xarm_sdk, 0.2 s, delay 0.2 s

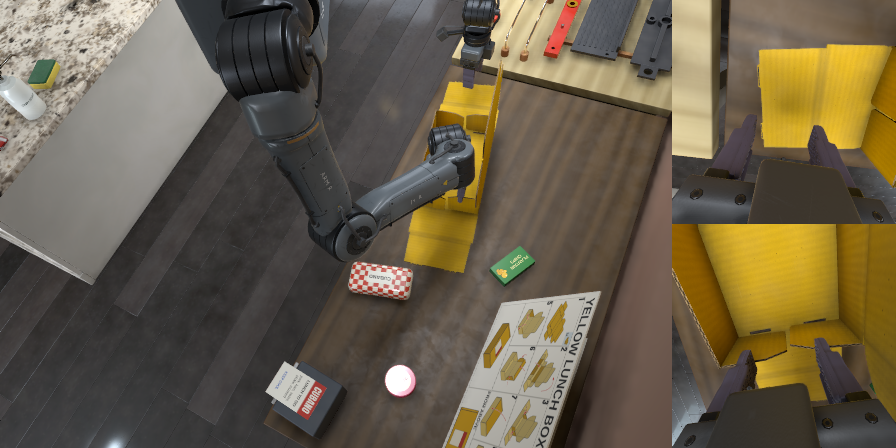R 284 -87 885, -1 0 -100, 97 -26 -1, 66. L 382 287 871, -2 -6 -100, -41 -91 6, 59. Base. Camera 230 -734 2015, -17 45 -88, 98 3 -17
right.set_servo_cartesian([283.9, -87.4, 885.4, -179.4, 0.2, 74.8])
right.set_gripper_position(598)
left.set_servo_cartesian([381.5, 287.1, 870.8, 176.3, -0.3, -24.2])
left.set_gripper_position(531)
base.move(0.0, 0.0, 0.0)

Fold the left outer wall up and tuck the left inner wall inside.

right.set_servo_cartesian([285.4, -89.0, 878.5, -180.0, 0.3, 74.5])
right.set_gripper_position(594)
left.set_servo_cartesian([389.4, 294.4, 840.0, 176.1, -0.2, -15.1])
base.move(0.1, 0.0, 0.0)
